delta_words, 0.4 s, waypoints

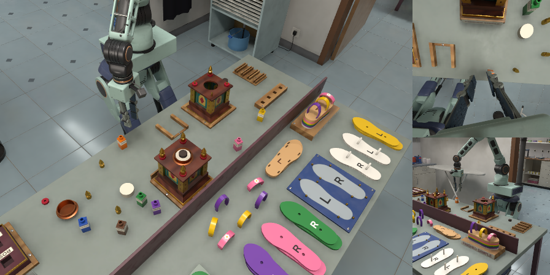R -228 811 794, 1 100 1, -39 1 -92, 32. Base. Camera 1746, 4 75 66, 100 -6 0

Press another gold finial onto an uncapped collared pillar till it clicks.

R left 108 down 63 near 108 tipnear 1 B500500500
